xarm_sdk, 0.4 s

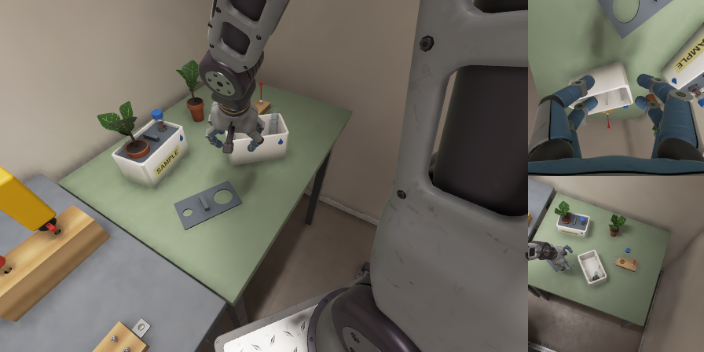R 762 66 151, 42 -6 -90, 39 91 12, 60, tips 18 -38 147, 18 38 147, -18 38 147, -18 -38 146. Base. Camera 300 163 539, 62 -23 -75, -34 -94 0
arm.set_servo_cartesian([762.1, 65.9, 151.3, 172.7, 24.3, 154.0])
arm.set_gripper_position(402)
arm.move_thumb(18.4, -37.7, 146.8)
arm.move_index(18.4, 38.0, 146.7)
arm.move_middle(-18.4, 37.9, 146.6)
arm.move_ring(-18.4, -37.8, 146.4)
base.move(0.0, 0.0, 0.0)

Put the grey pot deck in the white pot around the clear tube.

arm.set_servo_cartesian([753.8, 82.8, 141.8, 183.9, 22.0, 173.4])
arm.set_gripper_position(405)
arm.move_thumb(18.4, -37.9, 146.8)
arm.move_index(18.4, 38.3, 146.7)
arm.move_middle(-18.4, 38.4, 146.5)
arm.move_ring(-18.4, -38.0, 146.4)
